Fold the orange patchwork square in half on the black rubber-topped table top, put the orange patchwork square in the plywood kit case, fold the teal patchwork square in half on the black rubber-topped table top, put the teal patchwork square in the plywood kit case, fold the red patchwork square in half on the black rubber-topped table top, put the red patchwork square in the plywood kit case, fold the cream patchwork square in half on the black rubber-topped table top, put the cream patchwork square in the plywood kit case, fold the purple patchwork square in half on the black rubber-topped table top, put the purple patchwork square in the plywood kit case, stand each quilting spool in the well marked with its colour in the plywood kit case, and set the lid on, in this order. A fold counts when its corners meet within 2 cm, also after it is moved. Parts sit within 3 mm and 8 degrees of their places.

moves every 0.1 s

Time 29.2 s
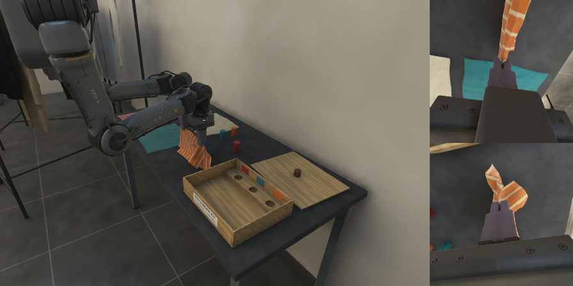C529 R488632483500600500417500445002e425589419 L466632520499600500417499444002e379590518

hold
hold
R499502499 L497502498
R497504498 L494504497
R496506498 L492506495
R496507498 L492506495
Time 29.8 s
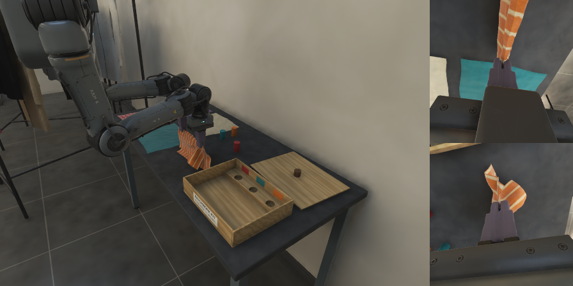C529 R487634483500600500417500445002e424590419 L464634519499600500417500444002e376590518

R496506498 L492506495
R497505498 L494505496
R501506501 L500506500500500499500
R506507504 L507506505
R510506506 L510506507
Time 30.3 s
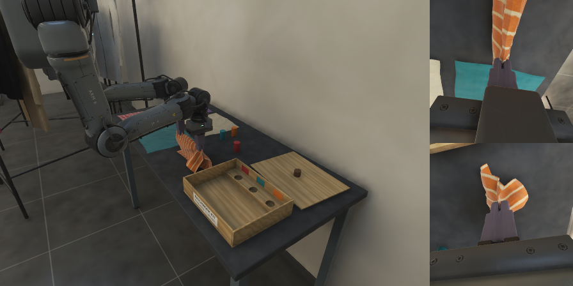C529 R487637483500600500417500445002e423590419 L463637518500600500417500444002e374590519

R511506507 L512506507
R511507507 L511507507
R510508507 L510508507
R510508507 L510508507
R510508506 L510508507
